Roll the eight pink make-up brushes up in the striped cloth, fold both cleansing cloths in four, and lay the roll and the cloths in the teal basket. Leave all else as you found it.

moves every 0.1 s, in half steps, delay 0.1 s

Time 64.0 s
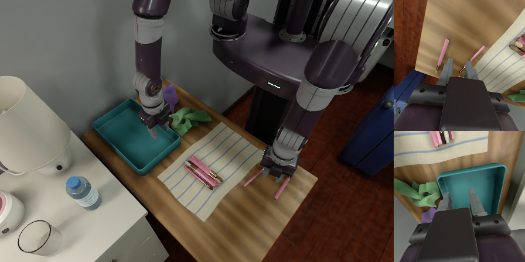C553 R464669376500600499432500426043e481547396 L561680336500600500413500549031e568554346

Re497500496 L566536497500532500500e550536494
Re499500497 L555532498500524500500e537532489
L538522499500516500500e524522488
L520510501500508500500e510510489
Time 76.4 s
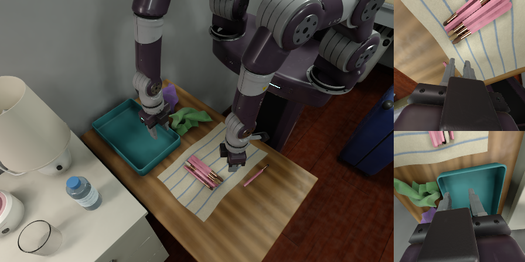C553 R464669376500600499432500426043e481547396 L529680346500600500487500599023e542554354

L542498497500466500500
L540498496500466500500e525498490
Re501502503 L542502497501466498500e532504494
Re498502499 L543510495501466498500e536512496
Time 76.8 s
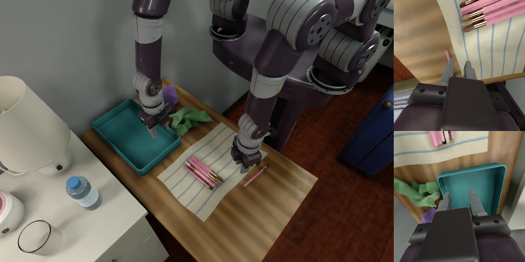C553 R463669376500600499432499426043e481548397 L537680345500600500462500592026e547554352

Re497500496 L545524496500466500500e539526497
Re497502496 L544536497498468499500e540538500
Re497502496 L537532498498476499500e532534503
L525522499498484499500
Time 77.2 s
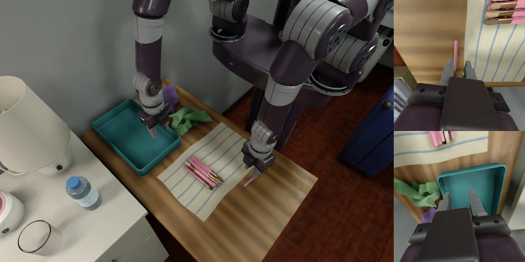C553 R464669376500600500432500426043e481547396 L547686344500600500441500581026e555560351

L513510500500492500500
hold
hold
hold
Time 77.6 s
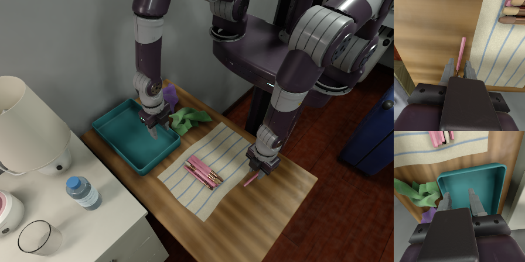C553 R464669376500600499432499426043e481547396 L549689344500600500437500577026e556562351

hold
hold
L499526502500498500497
L497550501
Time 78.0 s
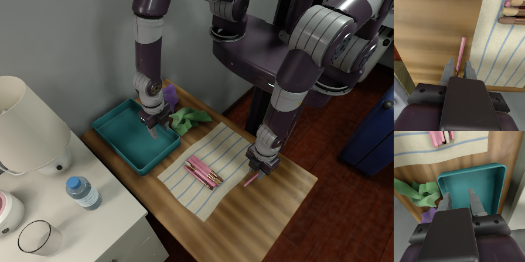C553 R464669376500600499432499426043e481547396 L549691344500600500436500577023e556564351

L497538501
hold
hold
hold
